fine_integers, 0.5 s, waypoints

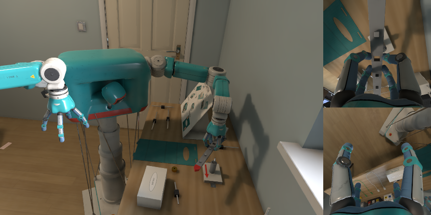R 338 -199 331, -1 0 -100, 20 98 0, 126, tips 0 -73 123, 72 0 123, 0 72 123, -72 0 123. L 455 397 171, 0 0 -100, 22 98 0, 30, tips 0 21 122, 23 0 122, 0 -22 123, -22 0 123. Base. Camera 1049 -148 780, -79 37 -49, 39 92 5
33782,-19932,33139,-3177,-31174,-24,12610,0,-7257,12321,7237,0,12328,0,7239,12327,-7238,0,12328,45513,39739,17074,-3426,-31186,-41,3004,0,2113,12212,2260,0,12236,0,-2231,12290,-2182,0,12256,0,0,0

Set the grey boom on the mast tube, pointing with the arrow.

33772,-19922,33145,-3179,-31183,-26,12610,0,-7253,12323,7235,0,12329,0,7235,12329,-7235,0,12329,46814,39692,16676,4118,-31061,-10,1510,0,-295,10839,-1240,-200,9837,100,1469,9693,1319,-200,9757,3,0,3
